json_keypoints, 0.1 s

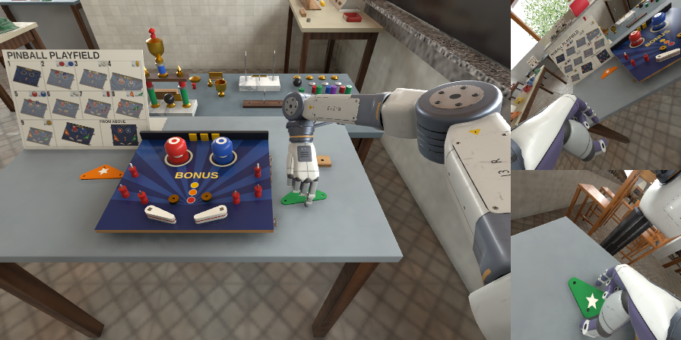R 542 -247 814, 0 0 -100, -98 17 0, 46, tips 15 5 124, 15 88 125, 7 44 74, -10 41 66, -22 39 60. L 379 443 1007, 0 0 -100, -99 10 0, 18, tips 15 -24 124, 15 -70 125, 6 -44 74, -10 -40 66, -21 -39 59. Base. Head -13 44. Camera 130 -18 1329, 70 -16 -69, -22 -98 0
{"right": {"points": [542.1, -246.5, 934.1, 574.7, -252.3, 814.1, 509.4, -240.8, 814.1], "thumb": [15.3, 4.7, 124.2], "index": [15.0, 88.4, 125.5], "middle": [6.5, 43.6, 73.9], "ring": [-10.0, 40.5, 66.3], "little": [-21.7, 38.9, 59.5]}, "left": {"points": [378.7, 443.1, 1127.2, 359.7, 445.3, 1007.2, 397.8, 441.4, 1007.2], "thumb": [14.8, -23.6, 124.2], "index": [15.3, -70.0, 125.5], "middle": [6.3, -43.9, 73.8], "ring": [-9.5, -40.0, 66.1], "little": [-21.2, -38.6, 59.2]}, "base": [0.0, 0.0, 0.000], "head": [-0.221, 0.769]}

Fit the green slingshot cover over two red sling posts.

{"right": {"points": [541.5, -246.4, 931.9, 570.6, -251.5, 812.0, 513.5, -241.4, 811.7], "thumb": [15.3, 10.7, 124.2], "index": [15.0, 83.3, 125.5], "middle": [6.2, 42.9, 73.7], "ring": [-10.0, 40.6, 66.3], "little": [-21.5, 39.6, 59.6]}, "left": {"points": [379.0, 443.0, 1127.2, 360.2, 445.2, 1007.2, 398.0, 441.3, 1007.2], "thumb": [14.7, -23.7, 124.2], "index": [14.6, -69.9, 125.5], "middle": [6.2, -44.0, 74.1], "ring": [-9.6, -40.0, 66.2], "little": [-20.7, -38.7, 58.6]}, "base": [0.0, 0.1, 0.000]}
